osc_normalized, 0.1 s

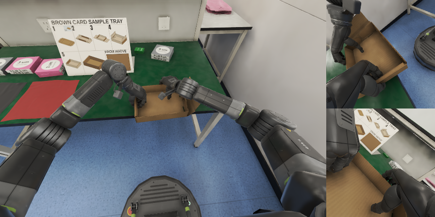R 615 -75 31, 28 10 -95, 90 33 30, 75, tips 13 3 125, 21 93 125, 4 92 125, -13 87 122, -28 89 109. L 534 85 22, -1 28 -96, -6 96 28, 4, tips 15 -38 123, 21 -57 124, 4 -58 124, -12 -58 120, -27 -59 109. Base. Head -6 46. Camera 144 -9 530, 58 -7 -81, -10 -99 1

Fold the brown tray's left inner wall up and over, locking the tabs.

[0.000, 0.000, 0.000, 0.000, 0.000, 0.000, -0.62, 0.000, 0.000, 0.000, 0.000, 0.000, 0.000, 0.000, 0.000, 0.000, 0.000, 0.000, 0.000, 0.000, 0.000, 0.000, 0.007, -0.006, 0.012, 0.000, 0.000, 0.000, 0.99, -0.006, 0.037, 0.025, 0.000, -0.019, 0.013, 0.000, -0.013, 0.006, -0.001, -0.002, 0.007, -0.002, -0.007, 0.003, 0.000, 0.000, 0.000, 0.000, 0.000]
